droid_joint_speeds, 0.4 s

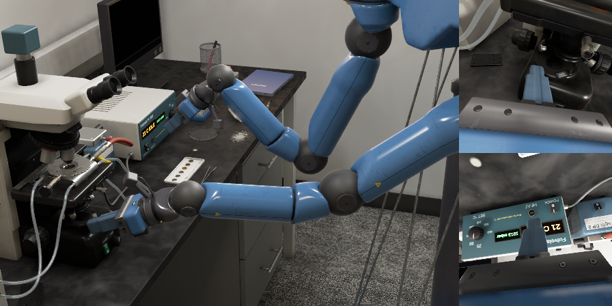R joints 36 16 122 -7 -94 7, 493 -552 98, 49 -51 -71, 72 69 0, 0. L joints -23 49 48 20 -29 159, 827 -136 98, 79 -51 -34, -54 -84 0, 0. Torso joints 517. Camera 1102 1190 904, -37 -82 -44, -90 43 -3

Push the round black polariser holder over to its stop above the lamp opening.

[0.00, 0.00, 0.00, 0.00, 0.00, 0.00, 1.00, -0.06, 0.06, -0.13, 0.21, 0.03, -0.23, 1.00, 0.000]
